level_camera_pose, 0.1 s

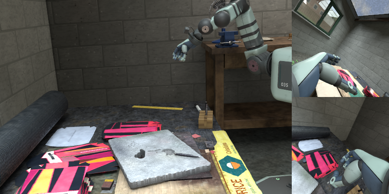R 128 229 1458, -42 88 -21, -43 1 90, 18, tips 14 18 90, 14 60 91, 5 36 63, -9 34 55. L 550 291 757, -98 0 19, 19 13 97, 81, tips 13 10 103, 18 -89 104, 3 -89 105, -11 -90 102. Camera 596, -2 26 97, 100 6 0
R532557615458588479457501590018t500500500i500500500m500500500r500500500 L637573439402500519519513597081t500500500i500500500m500500500r500500500

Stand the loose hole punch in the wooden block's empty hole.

R531562610461589475444499583020t500499500i500499500m500500499r500501500
